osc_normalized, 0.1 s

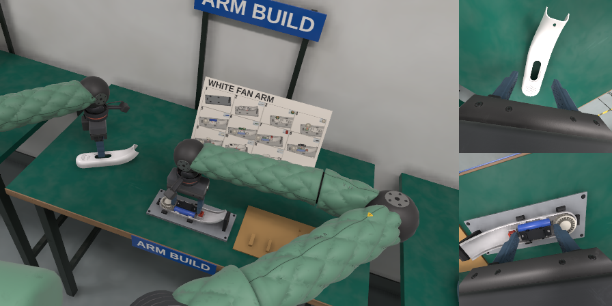R 511 -459 43, 0 0 -100, 67 74 0, 71. L 804 -272 73, 0 0 -100, -99 16 0, 70. Base. Camera -143 -172 964, 61 -38 -69, -41 -90 13

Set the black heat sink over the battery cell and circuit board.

[0.000, 0.000, 0.000, 0.000, 0.000, 0.000, -0.38, 0.000, 0.000, 0.000, 0.000, 0.000, 0.000, -0.26, 0.000, 0.000, 0.000]
